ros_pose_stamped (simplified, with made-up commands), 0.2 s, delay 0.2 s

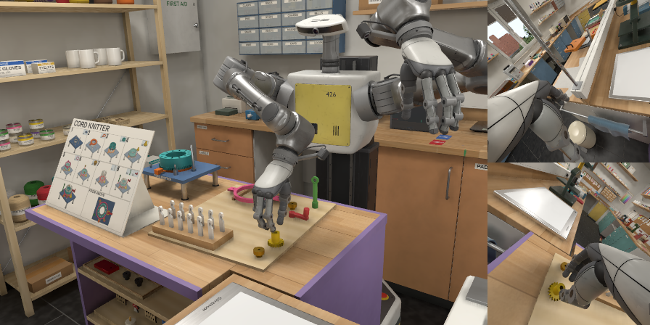R 697 153 918, 0 0 -100, 99 -15 0, 23, tips 15 31 134, 25 70 135, 7 70 135, -11 44 71. L 681 465 1195, 0 0 -100, -72 -69 0, 104, tips 9 10 133, 25 -112 135, 7 -113 135, -11 -113 131. Base. Camera 1480 651 1362, -77 -57 -30, -58 81 -5
right_pose: {position: {x: 0.6967, y: 0.1532, z: 0.9176}, orientation: {x: -0.757, y: -0.653, z: 0.002, w: 0.001}}
right_gripper: {position: 0.0230}
right_thumb: {thumb_x: 0.0153, thumb_y: 0.0308, thumb_z: 0.1341}
right_index: {index_x: 0.0252, index_y: 0.0699, index_z: 0.1351}
right_middle: {middle_x: 0.0067, middle_y: 0.0701, middle_z: 0.1352}
right_ring: {ring_x: -0.0106, ring_y: 0.0435, ring_z: 0.0708}
left_pose: {position: {x: 0.6813, y: 0.4646, z: 1.1949}, orientation: {x: -0.921, y: 0.391, z: 0.002, w: 0.000}}
left_gripper: {position: 0.1037}
left_thumb: {thumb_x: 0.0088, thumb_y: 0.0099, thumb_z: 0.1331}
left_index: {index_x: 0.0249, index_y: -0.1124, index_z: 0.1349}
left_middle: {middle_x: 0.0065, middle_y: -0.1126, middle_z: 0.1353}
left_ring: {ring_x: -0.0113, ring_y: -0.1132, ring_z: 0.1313}
base: {forward: 0.0000, left: 0.0000, turn_left: 0.000}

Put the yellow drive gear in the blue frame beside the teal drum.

right_pose: {position: {x: 0.6969, y: 0.1516, z: 0.9165}, orientation: {x: -0.757, y: -0.653, z: 0.002, w: 0.001}}
right_thumb: {thumb_x: 0.0150, thumb_y: 0.0307, thumb_z: 0.1339}
right_middle: {middle_x: 0.0065, middle_y: 0.0699, middle_z: 0.1351}
right_ring: {ring_x: -0.0106, ring_y: 0.0435, ring_z: 0.0706}
left_pose: {position: {x: 0.6813, y: 0.4645, z: 1.1950}, orientation: {x: -0.921, y: 0.391, z: 0.002, w: 0.001}}
